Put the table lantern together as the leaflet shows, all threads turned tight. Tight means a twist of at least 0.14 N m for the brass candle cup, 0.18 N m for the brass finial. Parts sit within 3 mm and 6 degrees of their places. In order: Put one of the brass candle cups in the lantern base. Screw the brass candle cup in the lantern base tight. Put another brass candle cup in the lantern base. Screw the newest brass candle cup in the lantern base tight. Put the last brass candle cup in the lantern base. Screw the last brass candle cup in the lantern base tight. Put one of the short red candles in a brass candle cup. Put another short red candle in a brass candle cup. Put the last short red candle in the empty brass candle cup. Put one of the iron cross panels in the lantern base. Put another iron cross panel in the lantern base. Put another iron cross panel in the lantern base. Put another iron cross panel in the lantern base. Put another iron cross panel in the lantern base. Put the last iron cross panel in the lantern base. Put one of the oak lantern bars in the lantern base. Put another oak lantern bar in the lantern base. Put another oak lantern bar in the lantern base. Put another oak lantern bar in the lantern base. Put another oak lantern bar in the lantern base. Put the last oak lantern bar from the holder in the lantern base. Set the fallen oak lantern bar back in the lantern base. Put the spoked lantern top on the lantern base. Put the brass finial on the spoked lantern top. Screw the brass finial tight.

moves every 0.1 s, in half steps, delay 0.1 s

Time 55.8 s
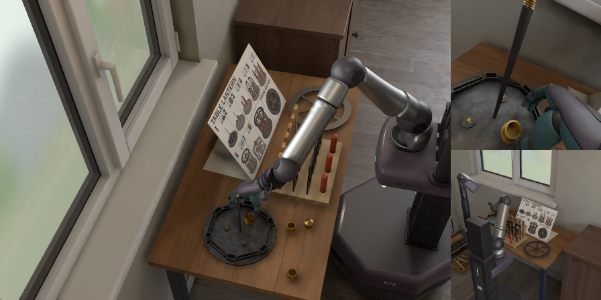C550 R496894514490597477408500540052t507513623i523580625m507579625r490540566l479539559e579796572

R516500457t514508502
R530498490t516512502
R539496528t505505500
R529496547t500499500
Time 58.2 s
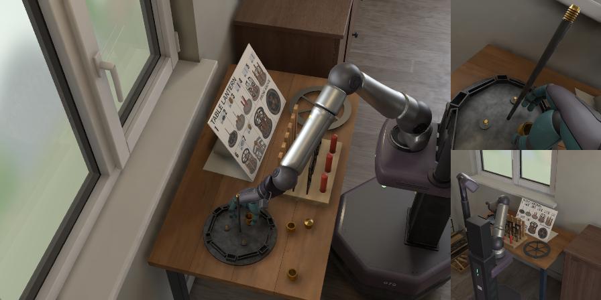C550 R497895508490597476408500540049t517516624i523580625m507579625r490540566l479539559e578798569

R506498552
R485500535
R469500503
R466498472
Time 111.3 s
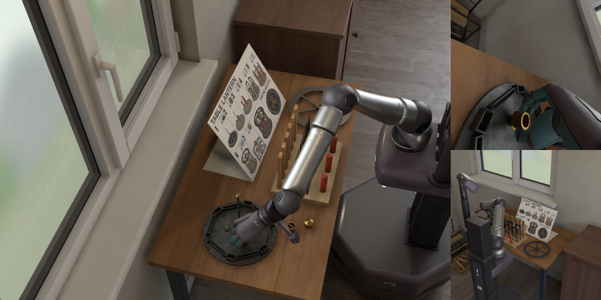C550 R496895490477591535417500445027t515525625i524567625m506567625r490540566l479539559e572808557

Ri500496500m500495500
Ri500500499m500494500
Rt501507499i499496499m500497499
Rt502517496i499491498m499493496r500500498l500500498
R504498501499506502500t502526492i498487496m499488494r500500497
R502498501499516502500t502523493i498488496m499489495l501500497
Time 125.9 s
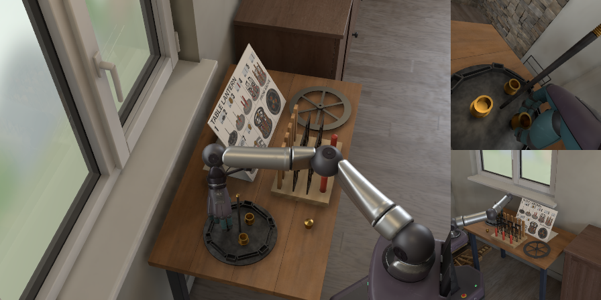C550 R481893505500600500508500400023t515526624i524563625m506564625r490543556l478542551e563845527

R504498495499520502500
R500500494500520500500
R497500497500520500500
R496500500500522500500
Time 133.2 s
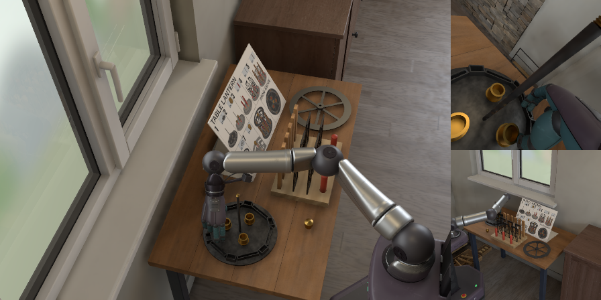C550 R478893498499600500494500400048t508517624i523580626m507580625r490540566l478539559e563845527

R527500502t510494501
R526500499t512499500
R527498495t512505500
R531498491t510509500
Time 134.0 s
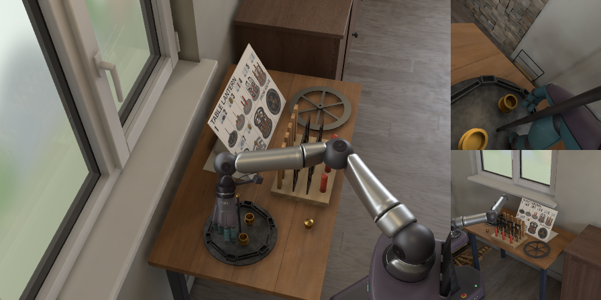C550 R486894494500600500494500400050t521515624i523580626m507580625r490540566l478539559e571844532

R451498483
R455498517t497499500
R472498539
R489500545
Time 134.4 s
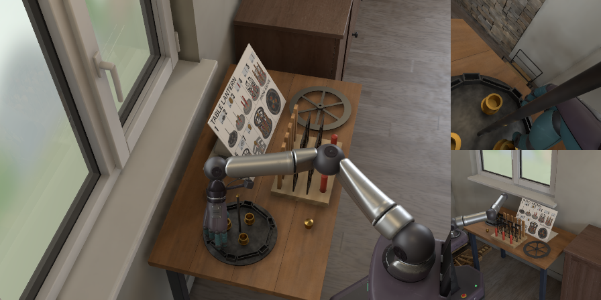C550 R478893492500600500494500400046t516519624i523580626m507580625r490540566l478539559e564845528

R505500538t499493501
R519502529t501491501
R524500520t503490501
R528500517t507491501
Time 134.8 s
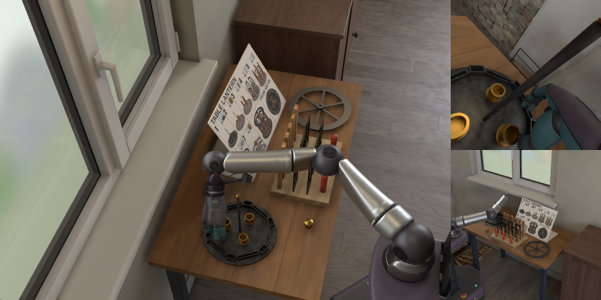C550 R478894498499600500494500400048t508517624i523580626m507580625r490540566l478539559e563845527

R524500511t511494501
Rt512500501
Rt510504500
Rt505506500
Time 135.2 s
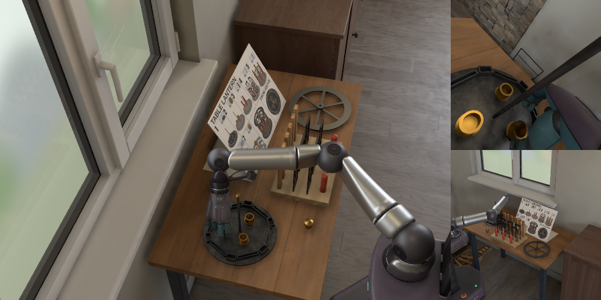C550 R481894500500600500494500400058t517507625i523580626m507580625r490540566l478539559e567845530

R503498499t503507500
Rt502508500
Rt501509500
Rt500510499
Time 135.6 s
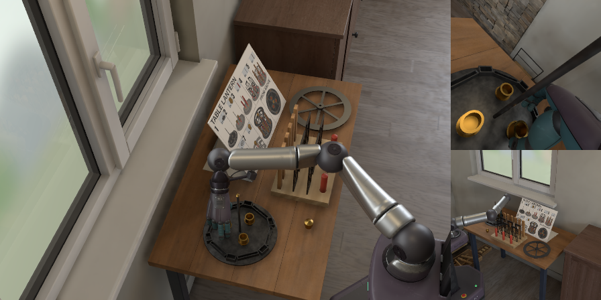C550 R481894500500600500494500400057t518508625i523580626m507580625r490540566l478539559e567845530

Rt500511499
Rt499511499
R507496492t499512499
R514496486t499512499
R522496483t499513499
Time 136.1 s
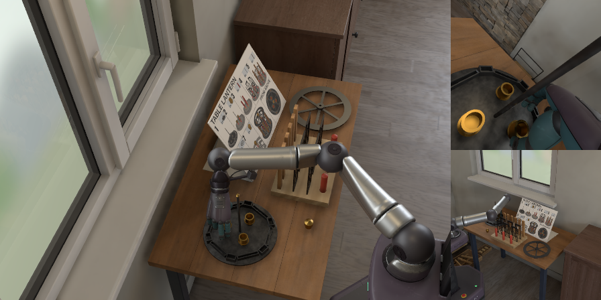C550 R481894500500600500494500400055t517510624i523580626m507580625r490540566l478539559e567845530

R530496477t500515499e524502516
R525496462t500516499e519502512
R512496447e506500502
R481498448t498510499e476500484
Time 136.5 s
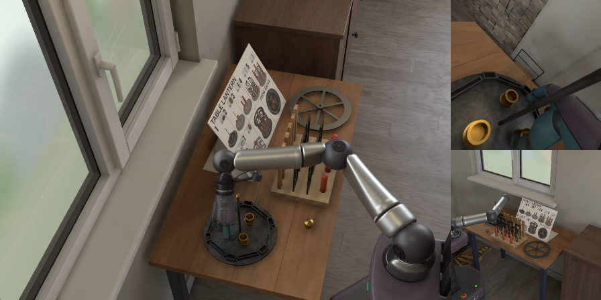C550 R486894497500600500494500400049t517516624i523580626m507580625r490540566l478539559e571844532

R457498460t498503499e452504469
R451498494t499494501
R458500525t500490501
R477498543t500491501
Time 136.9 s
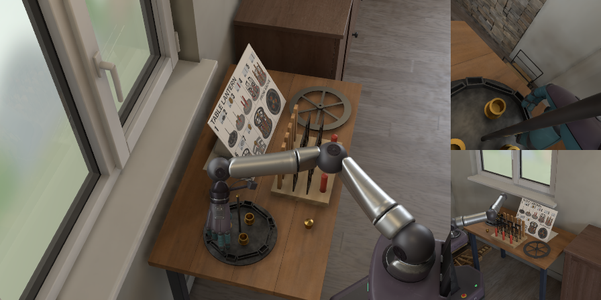C550 R480894490500600500494500400041t515524623i523580626m507580625r490540566l478539559e565845528

R493498540
R511500534t500493501
R520500525t502491501
R527500514t504490501
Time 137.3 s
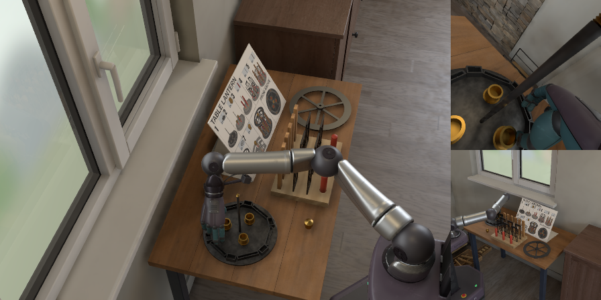C550 R477893496500600500494500400045t512520624i523580626m507580625r490540566l478539559e563845527

R528500506t508491501
R527500502t512495501
R526500499t514501501
R530500494t512506500
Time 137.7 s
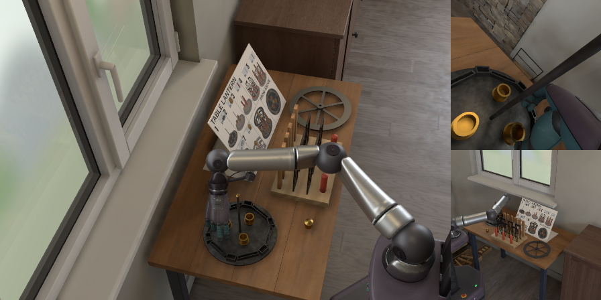C550 R480894499499600500494500400059t509506624i523580626m507580625r490540566l478539559e567844529

R533498487t508509500
R527498469t504510499e518504513
R511498453t499507500
R484500451t495502500
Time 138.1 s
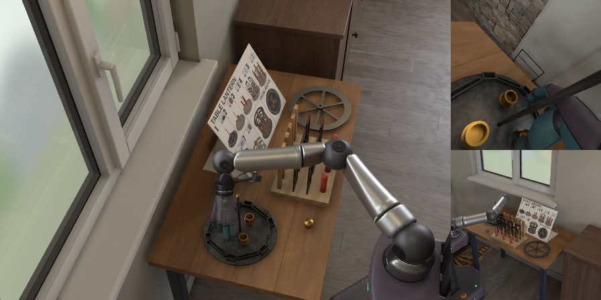C550 R485894497500600500494500400052t521512624i523580626m507580625r490540566l478539559e571844532

R458500463t494500500
R451498494
R458498525
R477498543
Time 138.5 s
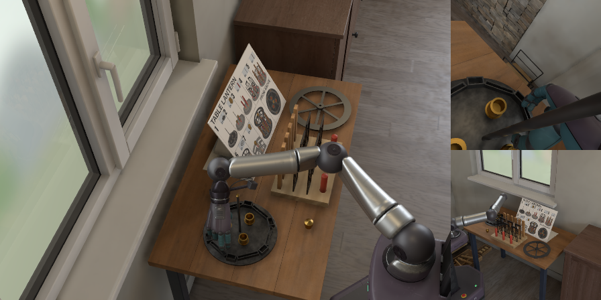C550 R480894491500600500494500400050t516515624i523580626m507580625r490540566l478539559e565844528

R494500543t498496501
R510502536t499493501
R520502525t502491501
R526502516t504491501
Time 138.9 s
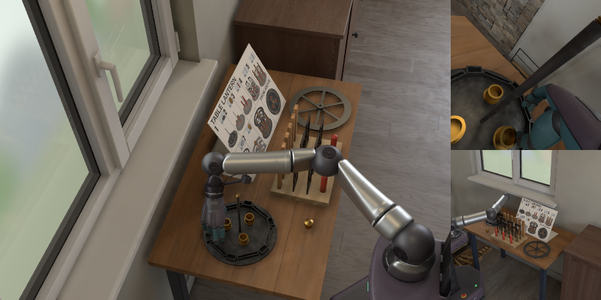C550 R477894496500600500494500400045t511519624i523580626m507580625r490540566l478539559e563845527

R527500508t508491501
R527498502t512495501
R526498499t513500501
R529498492t512506500e526504516
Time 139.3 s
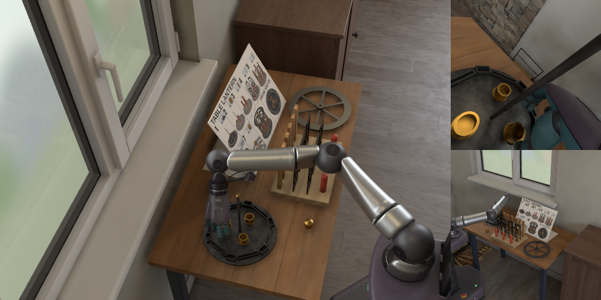C550 R480894499499600500494500400059t509506624i523580626m507580625r490540566l478539559e567844529

R533498487t508509500e525508518
R527500469t504510500e517506513
R513500454t499508500
R484500451t495503500
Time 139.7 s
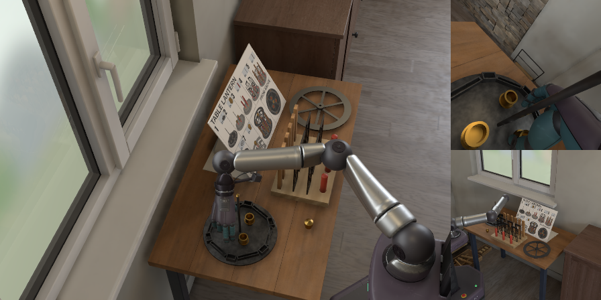C550 R485894497500600500494500400053t521512624i523580626m507580625r490540566l478539559e571845532

R458498463t494501500
R448498495t496499500
R458498527
R477500543
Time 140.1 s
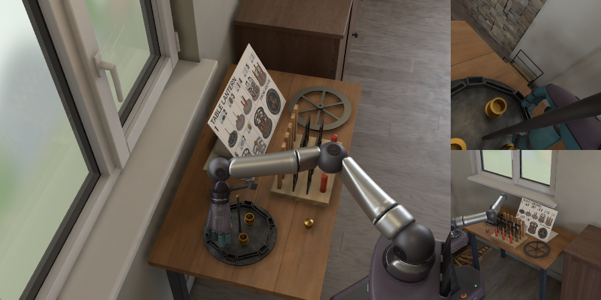C550 R480894490500600500494500400049t516515625i523580626m507580625r490540566l478539559e565845528

R494500543
R510500536t500493500
R520500525t502491501
R527500519t504490501
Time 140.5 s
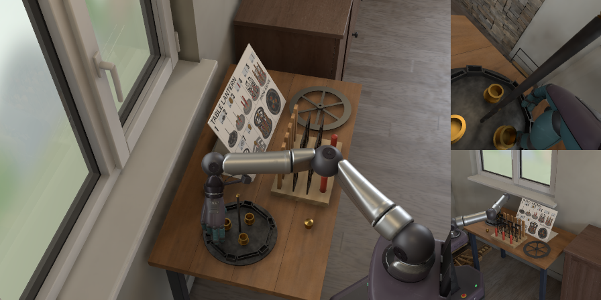C550 R477894497500600500494500400045t511520624i523580626m507580625r490540566l478539559e563845527

R528500515t508491501
R522500509t511495501
Rt511501500
Rt508504500
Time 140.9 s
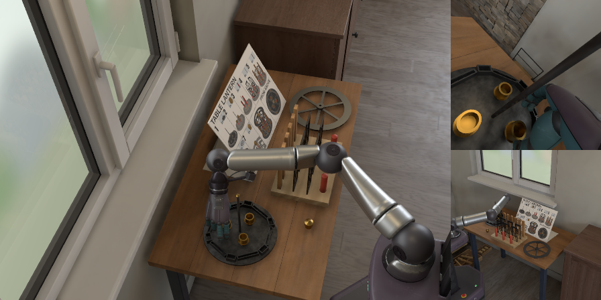C550 R481894500500600500494500400058t513507624i523580626m507580625r490540566l478539559e567845529

Rt504506500
Rt502507500
Rt501508500
R507496494t501509500
R515496489t500510500
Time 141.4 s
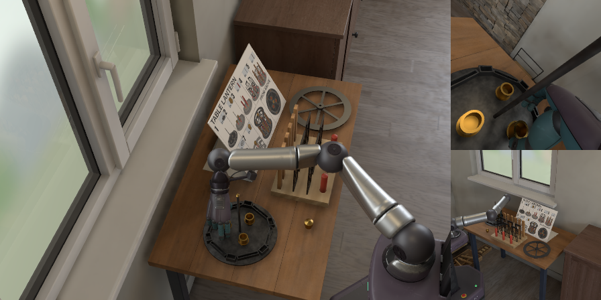C550 R481894500500600500494500400057t518508624i523580626m507580625r490540566l478539559e567845530

R523496485t500511500e517506513
R531498480t500513499
R525498467t499514499
R513498449
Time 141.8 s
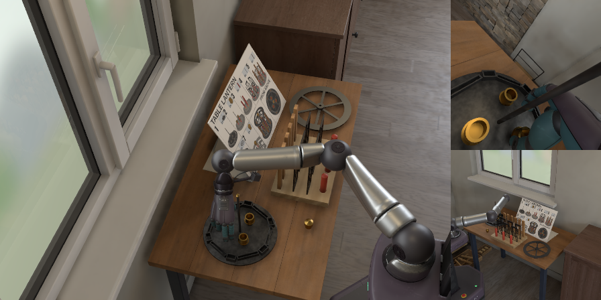C550 R485894498500600500494500400053t518512624i523580626m507580625r490540566l478539559e570845532

R483498449t497507499
R457498460
R450498496t498496501
R458500527t499493501
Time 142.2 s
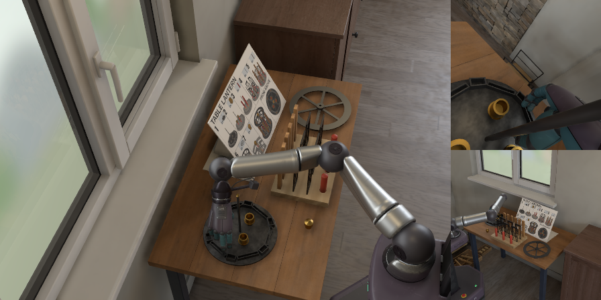C550 R481894490500600500494500400042t516522623i523580626m507580625r490540566l478539559e568844530

R477500543t499493501
R493498540
R511500534t500493500
R520500525t502491500
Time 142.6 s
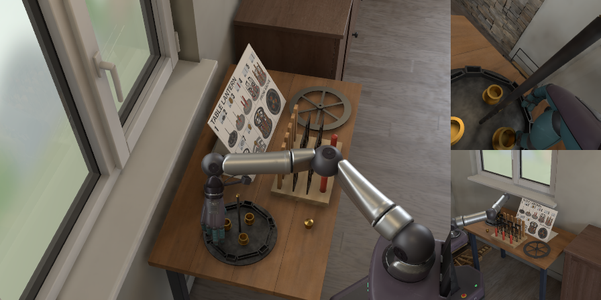C550 R477894496500600500494500400044t512521624i523580626m507580625r490540566l478539559e563845526

R525500518t504491501
R527500514t508492501
R522498509t511496501e518506513
Rt511501501
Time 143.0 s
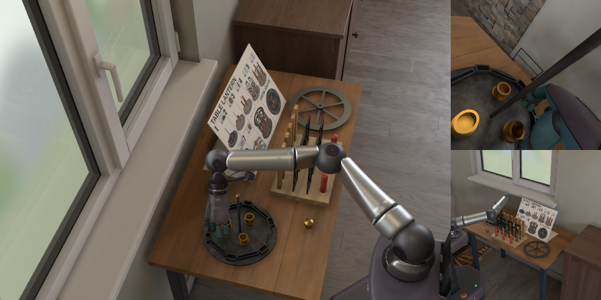C550 R480894500500600500494500400057t510508624i523580626m507580625r490540566l478539559e566844529

R507498498t509504500
Rt505506500
Rt502507500
Rt501508500
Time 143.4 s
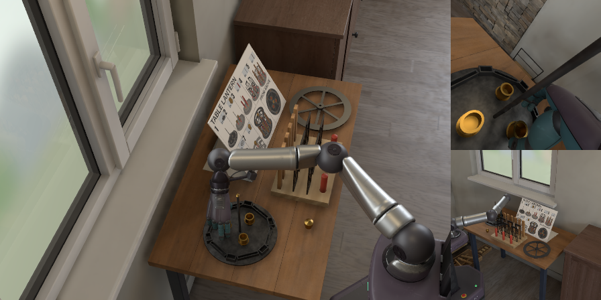C550 R481894500500600500494500400057t519508625i523580626m507580625r490540566l478539559e567845530

R503498497t500509500
R519500496t500510499
R536500496t499511499
R534500506t500512499
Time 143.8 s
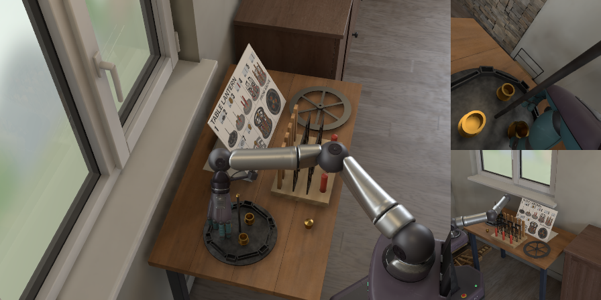C550 R482894500500600500494500400055t517510624i523580626m507580625r490540566l478539559e568845530

R511498521t499510499
R477498526t498502500
R453500516t498496501
R450500496t499495501
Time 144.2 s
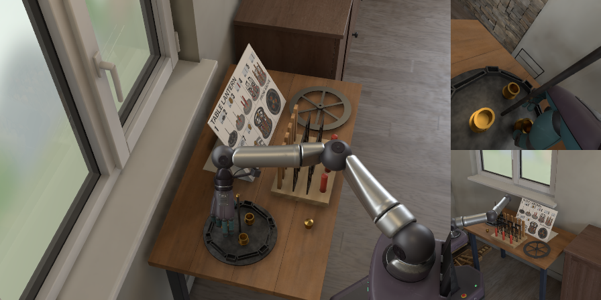C550 R483894503500600500494500400045t516520624i523580626m507580625r490540566l478539559e570845532

R462498477t499496500
R493498467e488504493
R527498469e525502518
R551498485e549498534
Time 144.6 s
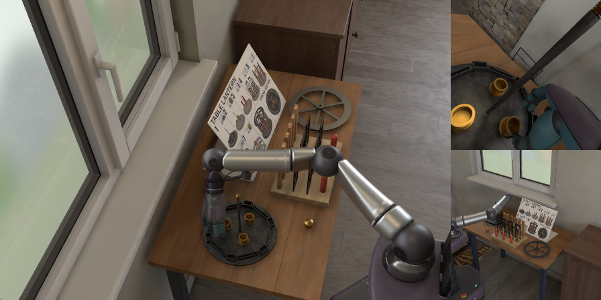C550 R477894500500600500494500400052t514513624i523580626m507580625r490540566l478539559e563845527

R560498499e550498536
R544498514t510508501
R515498527t509511501
R479500528t503505500
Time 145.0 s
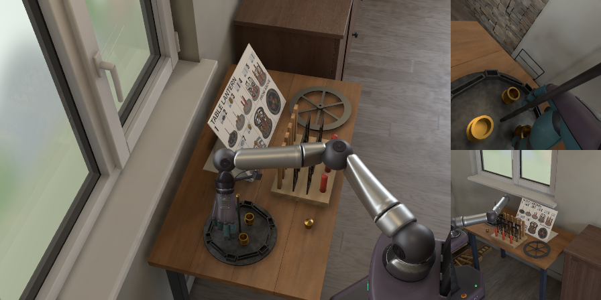C550 R486894500499600500494500400051t515513624i523580626m507580625r490540566l478539559e571845532

R452500518t499500500
R448500495
R462498477
R493498467
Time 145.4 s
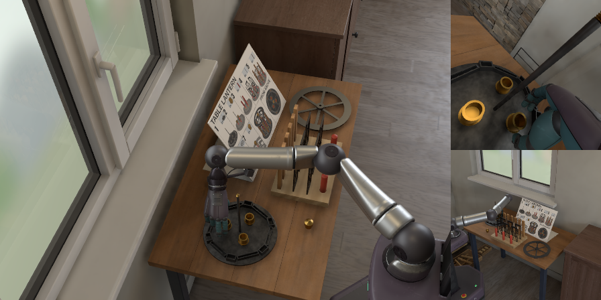C550 R478894503500600500494500400050t515515624i523580626m507580625r490540566l478539559e565845528

R527498469
R551498485e547498533
R560498499e555500536
R544498514t509508501e538506525
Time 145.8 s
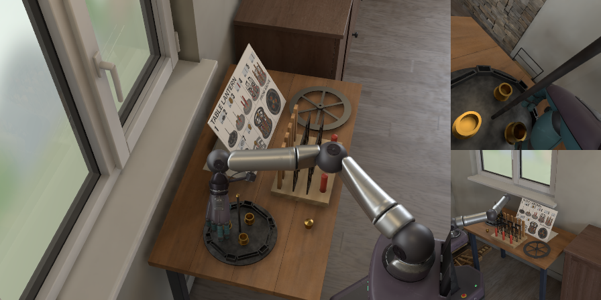C550 R482894499499600500494500400058t507506624i523580626m507580625r490540566l478539559e567844529

R513498527t509511501
R476498529t503505500
R452500518t499500500
R450498496
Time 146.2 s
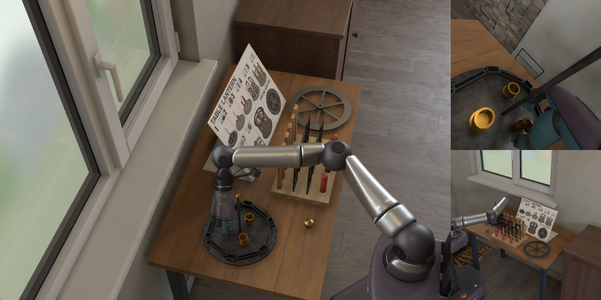C550 R483894503500600500494500400048t517516625i523580626m507580625r490540566l478539559e570845532

R462498475
R493498467
R527498469
R551498485e547498533
